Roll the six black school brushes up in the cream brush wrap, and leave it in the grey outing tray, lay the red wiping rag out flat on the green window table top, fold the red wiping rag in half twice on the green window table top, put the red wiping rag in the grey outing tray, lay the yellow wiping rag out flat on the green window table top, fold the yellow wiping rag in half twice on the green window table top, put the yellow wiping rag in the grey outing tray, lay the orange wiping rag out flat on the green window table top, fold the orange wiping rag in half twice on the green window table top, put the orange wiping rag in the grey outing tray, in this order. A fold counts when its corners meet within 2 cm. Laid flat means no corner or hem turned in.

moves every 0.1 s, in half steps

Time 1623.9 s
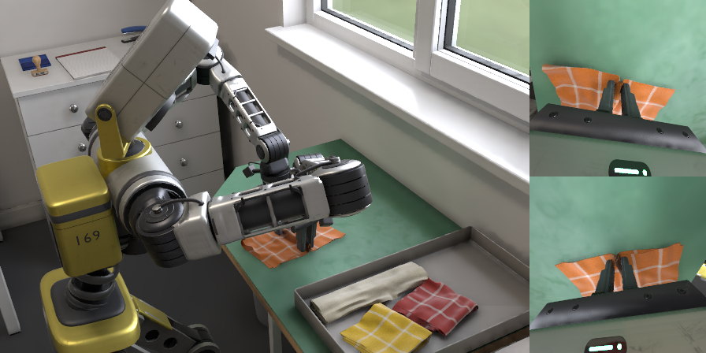C530 R511718545494599508420500440005e525635475 L498718562507599491580500560009e455630617

R501508498499500502493 L499508502501500503493
L499508502500500500495
L499508502500498500495
R501508498500500500500
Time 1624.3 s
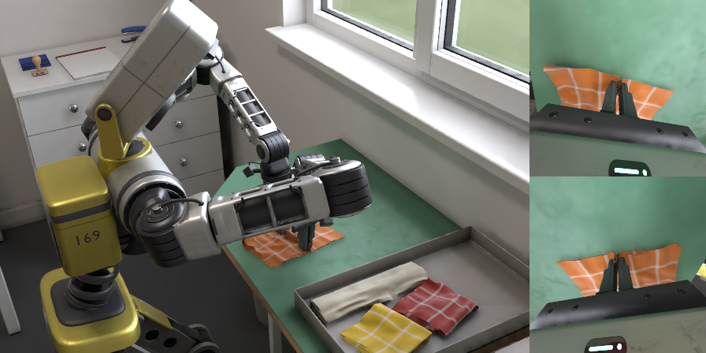C530 R511718545494599508420500440005e525635475 L498718562507599492580500561007e455630617

hold
hold
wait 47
R501502498 L497502501
R501498498 L497496501
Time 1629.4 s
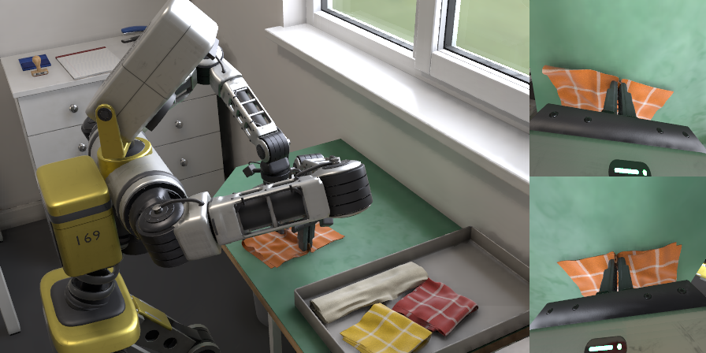C530 R511717545494599508420500440005e525635475 L498717562507599492580500561004e455630617

R500492500 L500492500
R500486500 L500486500
R500484500e497482497 L500484500
R500482500e496484499 L500482500500500500490
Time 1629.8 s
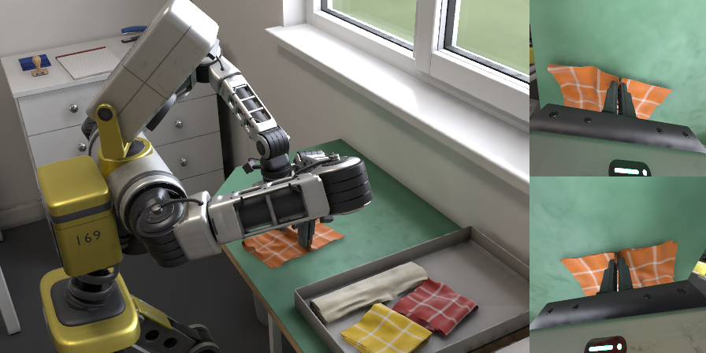C530 R511715545494599508420500440005e525633474 L498715562506599492580500561004e454629617

R500482500 L500480500
R500482500 L500480500
R500478500 L500480500
R500478500 L500480500
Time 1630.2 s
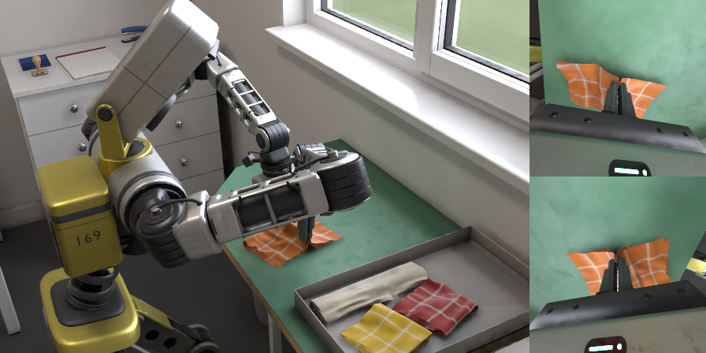C530 R511710545494599508420500440005e524631474 L498710562506599492580500561004e453627618

R500478500 L498478499
R500476500 L498476499
R501474498 L500474500
R501472498 L500472500e492480497
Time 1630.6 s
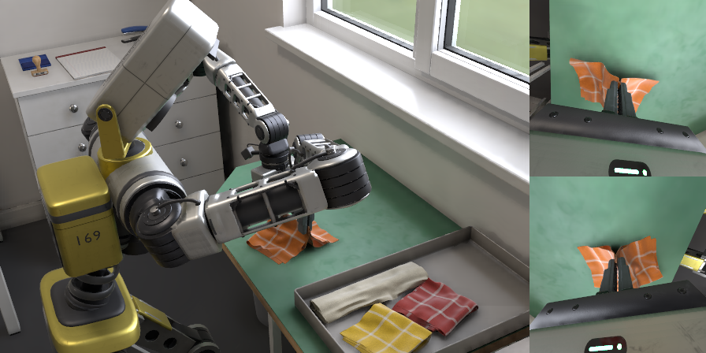C530 R511705545494599508420500440005e524629473 L498705562506599492580500561004e451624618

R499472497 L501470498
R499470497 L499470497
R499468497 L499468497
R498466499 L498468499
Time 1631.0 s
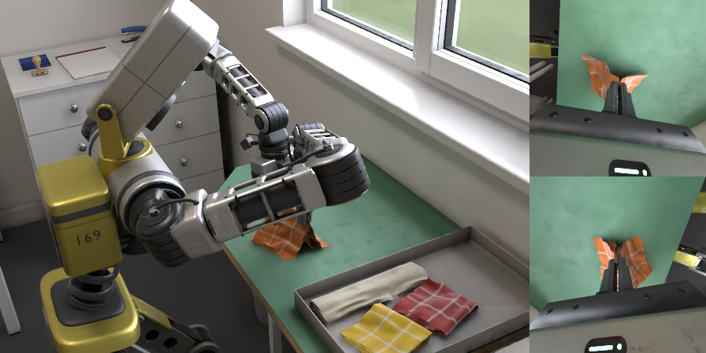C530 R511698545494599508420500440005e523626471 L498698561506599492580500561004e450621618

R499466497 L499466497
R499464497 L499464497
R499464497 L499464497
R499462497 L499462497
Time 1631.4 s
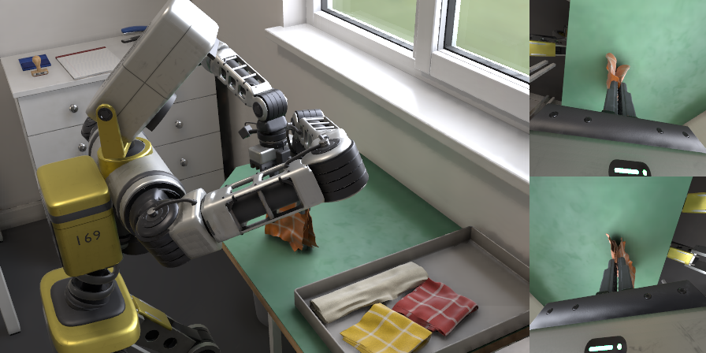C530 R510690544494599508420500440005e522623469 L497690561506599492580500561004e448618618

R499460497 L499460497
R499462497 L499462497e491482497
R501476498 L498476499e493484496
hold
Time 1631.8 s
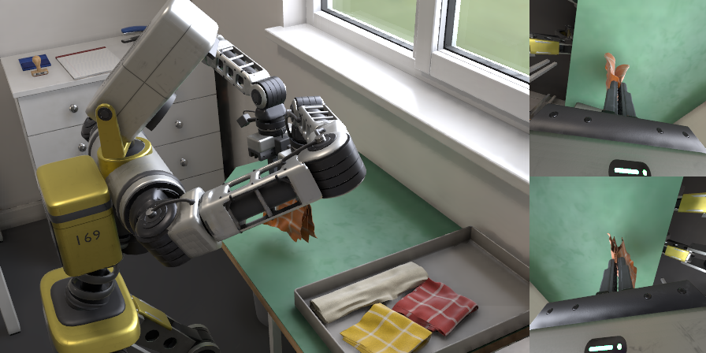C530 R510684544494599509420500440005e520620468 L497684560506599492579500561004e446615617

hold
hold
hold
hold
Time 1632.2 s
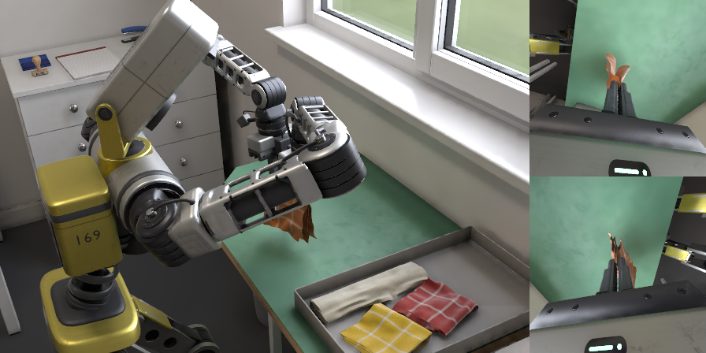C530 R510684544494599508420500440005e520620468 L497684560506599492580500561004e446614617

hold
hold
hold
hold
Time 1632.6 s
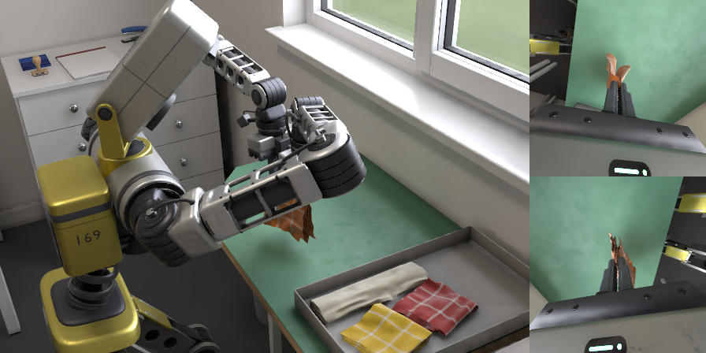C530 R510684544494599508420500440005e520620468 L497684560506599492580500561004e446614617

R498500499 L499500497
R493500489496498505500 L493500489496500505500
R486500478495498509500 L484500478493498508500
R483500475494498513500 L480500472490496509500
